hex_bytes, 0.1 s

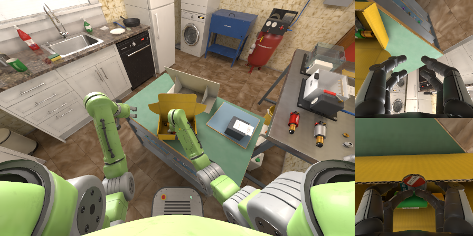R 0 719 405, 0 97 24, -100 0 2, 48, tips 18 -30 147, 18 34 146, -18 9 141, -18 -9 141. L -270 524 407, 1 85 53, -100 0 1, 30, tips 18 23 146, 18 -23 147, -18 -23 146, -18 23 147. Base. Head 0 54. Camera 1560, 0 81 58, 100 0 0

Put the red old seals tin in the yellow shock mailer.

8008008008008008009328007F080080081780280081280D8007EE80D800800800800800800C3D800800800800800800800800800800800800800800800800800
